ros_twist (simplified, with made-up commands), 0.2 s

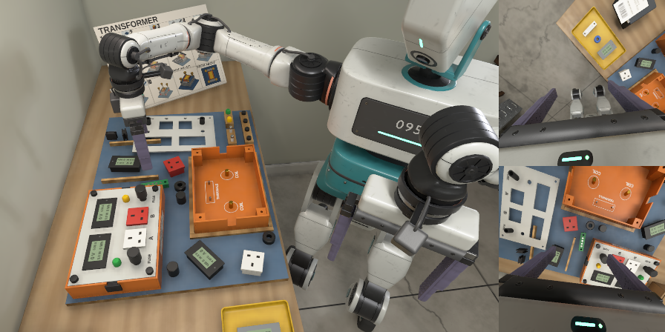R 300 -565 175, 0 0 -100, 73 68 0, 128. L 440 22 293, 0 0 -100, 0 -100 0, 128. Base. Camera 758 -57 771, -63 -29 -72, -45 89 4

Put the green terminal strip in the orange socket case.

right_twist: {linear: {x: 0.000, y: 0.000, z: -0.116}, angular: {x: 0.00, y: 0.00, z: 0.00}}
right_gripper: {position: 0.088}
left_twist: {linear: {x: 0.000, y: 0.000, z: 0.000}, angular: {x: 0.00, y: 0.00, z: 0.00}}
left_gripper: {position: 0.128}
cmd_vel: {linear: {x: 0.000, y: 0.000}, angular: {z: 0.00}}
